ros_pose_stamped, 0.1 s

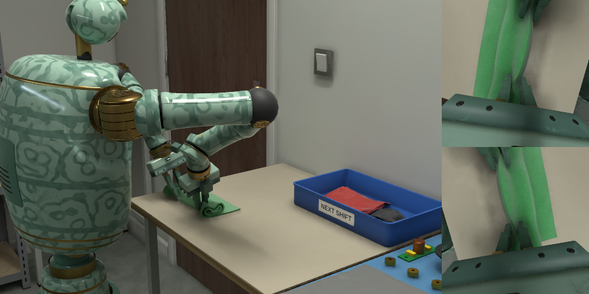R 382 -55 831, 24 33 -91, 97 0 25, 15. L 380 78 829, 24 -34 -91, -97 0 -26, 18. Base. Camera -459 -1491 1491, 51 81 -28, 84 -54 -2
right_pose: {position: {x: 0.3817, y: -0.0548, z: 0.8309}, orientation: {x: -0.675, y: -0.707, z: -0.207, w: 0.029}}
right_gripper: {position: 0.0148}
left_pose: {position: {x: 0.3802, y: 0.0781, z: 0.8293}, orientation: {x: 0.676, y: -0.706, z: 0.210, w: 0.029}}
left_gripper: {position: 0.0179}
base: {forward: 0.0000, left: 0.0000, turn_left: 0.000}

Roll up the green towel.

right_pose: {position: {x: 0.3897, y: -0.0548, z: 0.8326}, orientation: {x: -0.681, y: -0.706, z: -0.190, w: 0.047}}
right_gripper: {position: 0.0078}
left_pose: {position: {x: 0.3881, y: 0.0791, z: 0.8310}, orientation: {x: 0.681, y: -0.705, z: 0.192, w: 0.048}}
left_gripper: {position: 0.0089}
base: {forward: 0.0000, left: 0.0001, turn_left: 0.000}
